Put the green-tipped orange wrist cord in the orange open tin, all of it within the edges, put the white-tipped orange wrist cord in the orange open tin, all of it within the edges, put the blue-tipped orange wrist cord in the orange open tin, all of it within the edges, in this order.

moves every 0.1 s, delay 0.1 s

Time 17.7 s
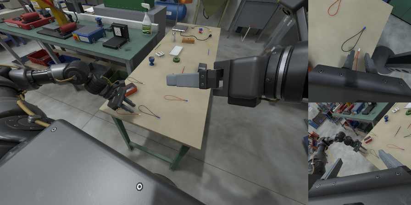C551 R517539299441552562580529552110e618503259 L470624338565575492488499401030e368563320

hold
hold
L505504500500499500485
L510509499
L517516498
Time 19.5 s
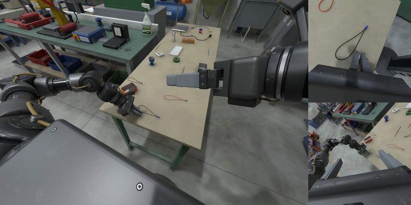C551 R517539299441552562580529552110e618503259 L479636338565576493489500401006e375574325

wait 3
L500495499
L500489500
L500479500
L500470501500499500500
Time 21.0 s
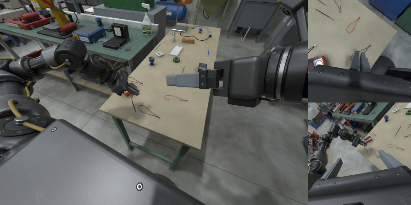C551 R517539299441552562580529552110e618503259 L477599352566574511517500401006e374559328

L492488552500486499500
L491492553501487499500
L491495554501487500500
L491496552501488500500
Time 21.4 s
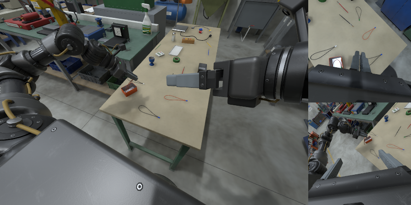C551 R517539299441552562580529552110e618503259 L474594373564573523535500406006e377560331

L492496546501489500500
L493497538500491499500
L495498526500493500500
L497499517501496500500
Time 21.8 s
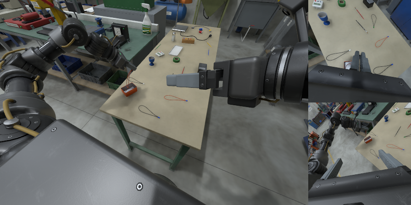C551 R517539299441552562580529552110e618503259 L471593390561573532547499412006e382561335

hold
L500500502
L500500500
hold
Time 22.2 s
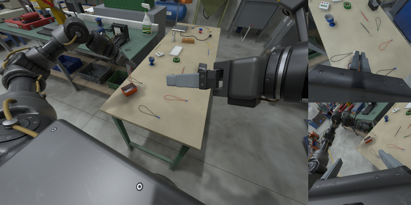C551 R517539299441552562580529552110e618503259 L470593393560573534550500413006e382561335

hold
hold
hold
hold
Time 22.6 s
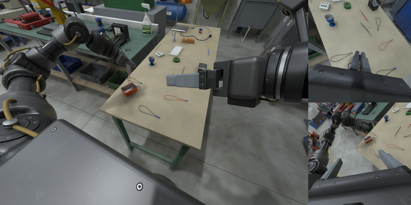C551 R517539299441552562580529552110e618503259 L470593393560573534550500413006e382561335

hold
hold
hold
hold
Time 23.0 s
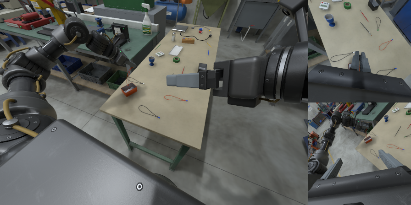C551 R517539299441552562580529552110e618503259 L470593393560573534549500413006e382561335

hold
hold
hold
hold
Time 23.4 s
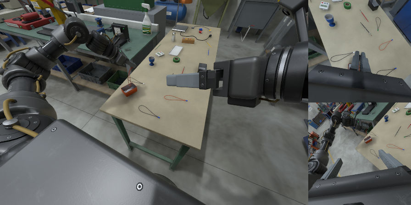C551 R517539299441552562580529552110e618503259 L470593393560573534549500413006e382561335

hold
hold
hold
hold
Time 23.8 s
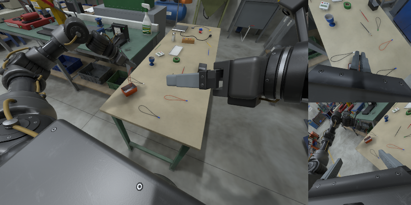C551 R517539299441552562580529552110e618503259 L470593393560573534549500413006e382561335

hold
hold
hold
hold
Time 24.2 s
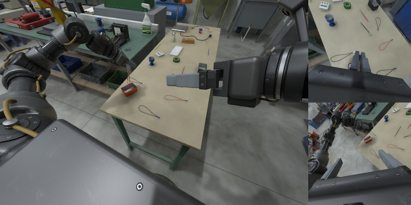C551 R517539299441552562580529552110e618503259 L470593393560573534549500413006e382561335

hold
hold
hold
hold
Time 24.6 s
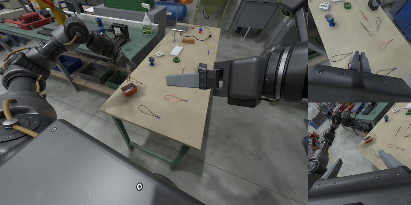C551 R517539299441552562580529552110e618503259 L470593393560573534549500413006e382561335

hold
hold
hold
hold
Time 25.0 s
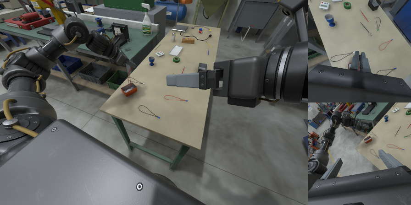C551 R517539299441552562580529552110e618503259 L470593393560573534549500413006e382561335

hold
hold
hold
hold
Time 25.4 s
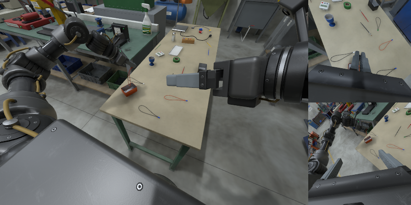C551 R517539299441552562580529552110e618503259 L470593393560573534549500413006e382561335

hold
hold
hold
hold
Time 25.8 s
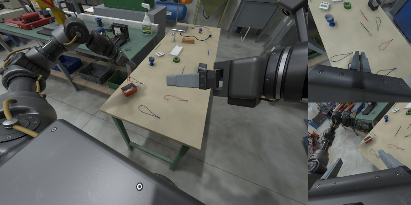C551 R517539299441552562580529552110e618503259 L470593393560573534549500413006e382561335

hold
hold
hold
hold
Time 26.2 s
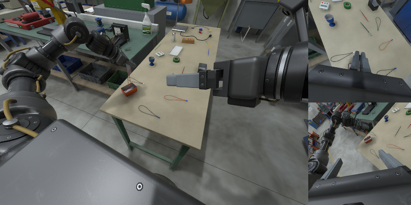C551 R517539299441552562580529552110e618503259 L470593393560573534549500413006e382561335

hold
L502505501
L504511503
L508519506
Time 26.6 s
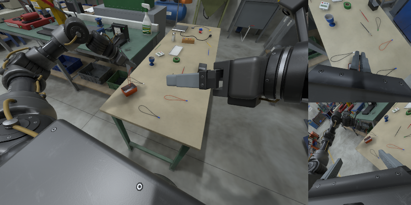C551 R517539299441552562580529552110e618503259 L471594393560573534549500413006e383562335

L509524508
L507527506
L501527502500499500500
L493526495
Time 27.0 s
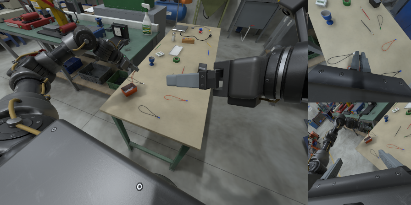C551 R517539299441552562580529552110e618503259 L473604396560573534550500413006e384566336

L486524489
L482522486
L482521485
L484522485
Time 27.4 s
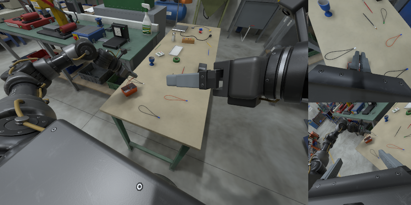C551 R517539299441552562580529552110e619503259 L468613392559573534550500414006e378567329

L485523486
L487523490
L489523492
L493522495
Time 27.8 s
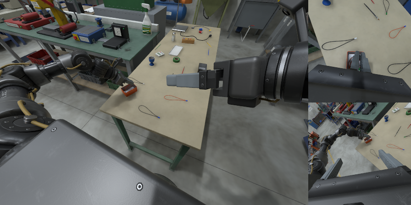C551 R517539299441552562580529552110e619503259 L462623387559573534550500413006e372567324

L495520497
L497517498
L498513499
L499508499
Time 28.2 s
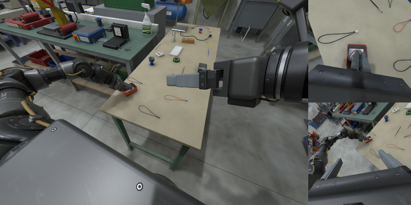C551 R517539299441552562580529552110e618503259 L460630386560573534550500413006e372568323

hold
hold
hold
L500500500500500500510
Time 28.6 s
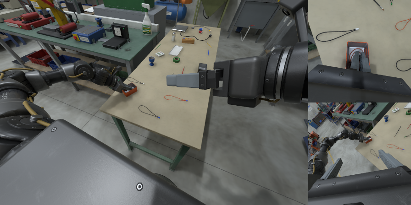C551 R517539299441552562580529552110e618503259 L460632386560573534550500413006e372569323

L500500500500500500509
hold
hold
hold
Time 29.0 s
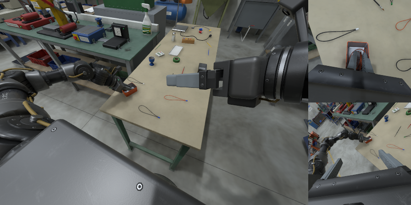C551 R517539299441552562580529552110e618503259 L460632386560573534550500413015e372569323

hold
hold
hold
hold
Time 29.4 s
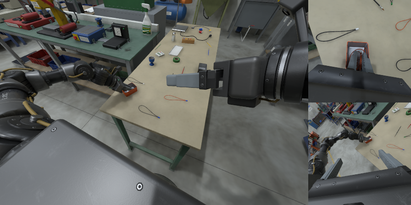C551 R517539299441552562580529552110e618503259 L460632386560573534550500413015e372569323

L498493499
L495486497
L492474494
L494467492500501500503
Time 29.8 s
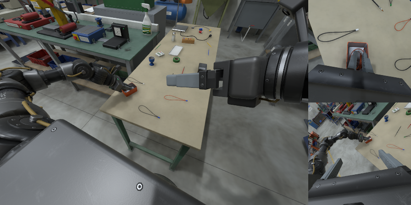C551 R517539299441552562580529552110e618503259 L459628385560573534550500414015e370565321

L510468490500504500500
L530477487500508500504
L548487487500511499500
L556495489500512499500
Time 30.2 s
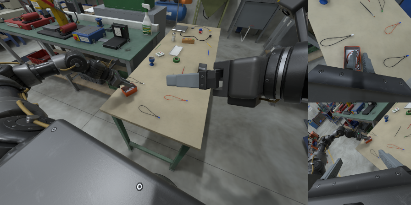C551 R517539299441552562580529552110e619503259 L465617381562572530544500410019e373566325

L559499489500512499500e539522531
L559498488500512499505e541518530
L559498487500512499500
L559498488500512499500
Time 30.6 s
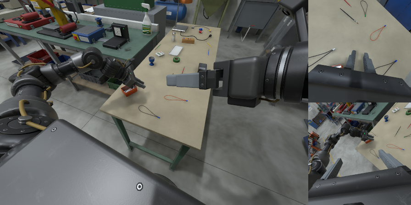C551 R517539299441552562580529552110e618503259 L489616376567571519528499404024e389574337

L558498488501512499500
L558498488501512499504
L558498488500512499500
L558498488500512499500
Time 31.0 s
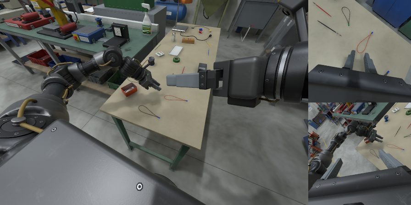C551 R517539299441552562580529552110e618503259 L512615371571570508511500401028e409579346

L557500487500513498500
L554504488500513498500
L544513490500511499500
L533521493501509499503
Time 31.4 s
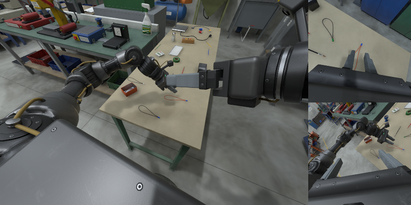C551 R517539299441552562580529552110e618503259 L534616366572569495493499400028e430581351

L519522496501506499500
L510518497500504499500
L503509499
hold
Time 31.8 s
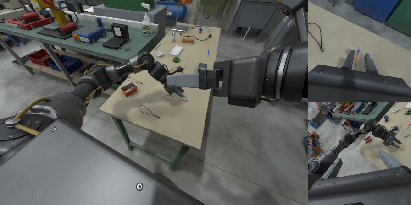C551 R517539299441552562580529552110e618503259 L542624364572568489485500401031e435584350

hold
L500500500
hold
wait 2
L504504499500500500484
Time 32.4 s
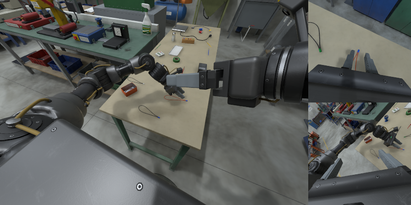C551 R517539299441552562580529552110e618503259 L542625365572568489485500401031e435584350

L510509499
L517516498
L521519498501500500500
L518518499
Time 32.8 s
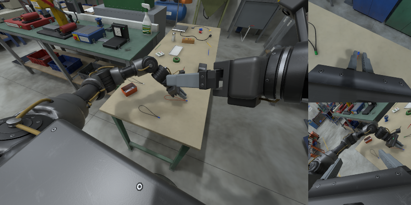C551 R517539299441552562580529552110e618503259 L548630364572568489485500401015e441587350

L511514499
L505511499
L502509499
hold
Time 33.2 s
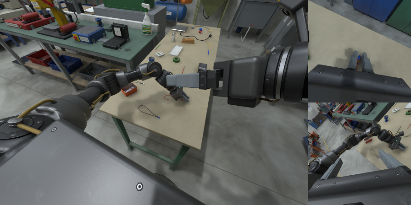C551 R517539299441552562580529552110e618503259 L551635364572568489485500401015e444589349

hold
hold
L499500500500500500485
hold
L500500500
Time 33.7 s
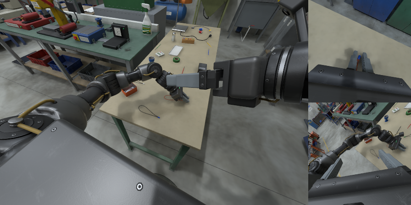C551 R517539299441552562580529552110e618503259 L551636364572568490485501401008e444589349

hold
hold
hold
L500495500
L500489500
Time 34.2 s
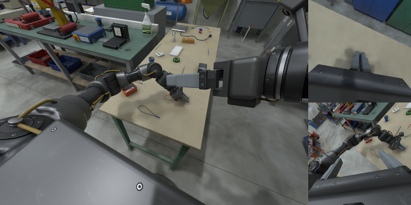C551 R517539299441552562580529552110e618503259 L551636364572568489485500401006e444589349

L499480500
L498471500500499501500
L496461502500496501500
L494454504500493501500
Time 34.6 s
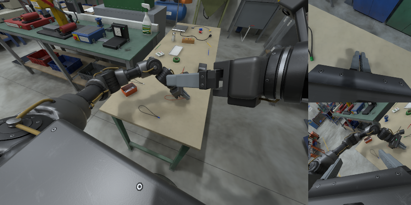C551 R517539299441552562580529552110e618503259 L551626364572569491487500401006e443584351

L490451505499492501500
L487451506499491501500
L479455509500490501500
L471462511500490501500
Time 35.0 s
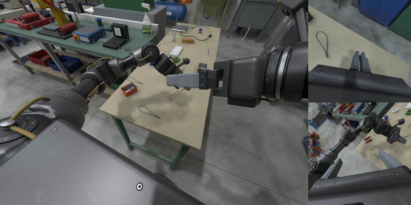C551 R517539299441552562580529552110e618503259 L546607366572569499499500400006e438574354

L462471514500490501500
L456480517499489501500
L452488518499489501500
L451493518500490501500
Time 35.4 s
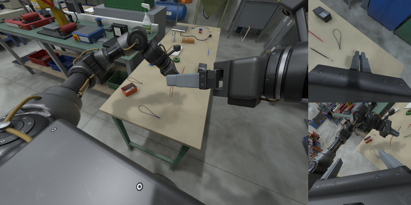C551 R517539299441552562580529552110e618503259 L530596372570570510514500401006e424568354

L450497518500491501500
L451497517500491501500
L451497517499491501500
L450497518500491501500
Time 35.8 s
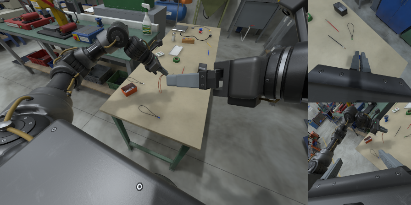C551 R517539299441552562580529552110e619503259 L510595379568571519527500404006e408566349

L451497518500491501500
L451497518500491501500
L451497518499491501500
L452497517499491501500
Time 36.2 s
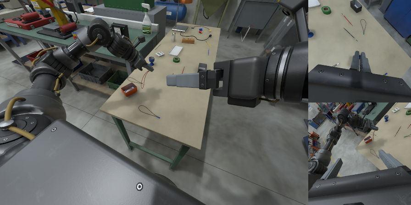C551 R517539299441552562580529552110e619503259 L493593386565572526537500407006e397564344

L457497515500492501500
L464498512500493501500
L476499508500496501500
L486499505500497501500
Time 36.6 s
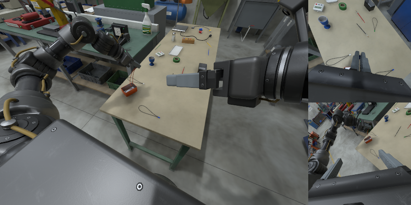C551 R517539299441552562580529552110e619503259 L474593393560573533548500412006e385561337

L494499503
hold
L500500500
hold
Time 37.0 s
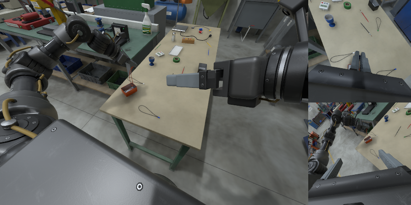C551 R517539299441552562580529552110e618503259 L471592394559573534550500413006e384561336

hold
hold
hold
hold
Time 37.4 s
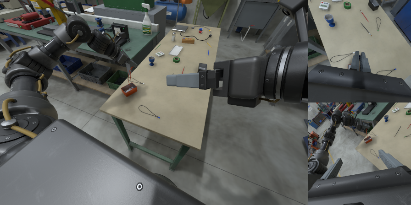C551 R517539299441552562580529552110e618503259 L471592393559573534550500413006e384561336

hold
hold
hold
hold
